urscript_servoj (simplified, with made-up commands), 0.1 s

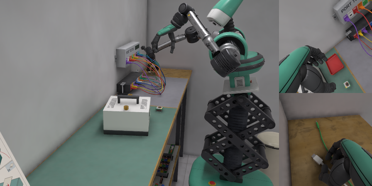R joints 109 32 -126 63 -103 87 -13, 640 -384 14, 38 -18 -91, -57 -82 -8, 4, tips 18 33 106, 18 61 107, 7 43 74, -10 40 66, -22 39 59. L joints -29 85 85 131 94 -97 36, 373 332 308, 0 0 -100, -100 0 0, 61, tips 15 -9 125, 21 -85 126, 4 -85 125, -12 -86 122, -27 -87 110. Torso joints 188. Base. Camera 54 1741 538, 29 -91 -30, -95 -31 1
right: servoj([1.9043, 0.5560, -2.1973, 1.1021, -1.7901, 1.5235, -0.2304])
right: rq_move(244)
right: set_thumb([0.018, 0.033, 0.106])
right: set_index([0.018, 0.061, 0.107])
right: set_middle([0.007, 0.043, 0.074])
right: set_ring([-0.010, 0.040, 0.066])
right: set_little([-0.022, 0.039, 0.059])
left: servoj([-0.4978, 1.4806, 1.4821, 2.2859, 1.6489, -1.6908, 0.6298])
left: rq_move(94)
left: set_thumb([0.015, -0.009, 0.125])
left: set_index([0.021, -0.085, 0.126])
left: set_middle([0.004, -0.085, 0.125])
left: set_ring([-0.012, -0.086, 0.122])
left: set_little([-0.027, -0.087, 0.110])
set_torso([0.188])
set_base([0.000, 0.000, 0.0000])

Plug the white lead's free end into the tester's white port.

right: servoj([1.8711, 0.5365, -2.1971, 1.0625, -1.7916, 1.5042, -0.2328])
right: rq_move(245)
right: set_thumb([0.018, 0.032, 0.107])
right: set_index([0.018, 0.061, 0.108])
right: set_ring([-0.011, 0.040, 0.066])
right: set_little([-0.021, 0.039, 0.059])
left: set_index([0.021, -0.084, 0.126])
left: set_middle([0.004, -0.084, 0.125])
left: set_little([-0.027, -0.087, 0.109])
set_base([0.000, 0.000, 0.0003])
